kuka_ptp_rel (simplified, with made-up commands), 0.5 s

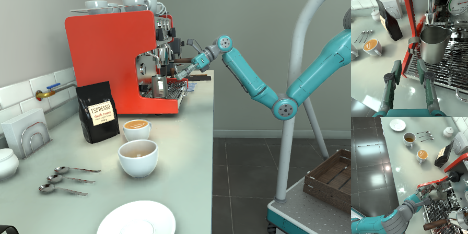R joints 47 32 110 24 -85 -4, 870 -460 176, 83 -28 -49, -41 -89 -19, 33. Camera 1482 363 373, -54 -77 -35, -81 59 -6

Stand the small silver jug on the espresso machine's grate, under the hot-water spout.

PTP_REL {A1 0.04, A2 0.05, A3 -0.02, A4 0.03, A5 -0.03, A6 -0.01}
GRIP(42.0)
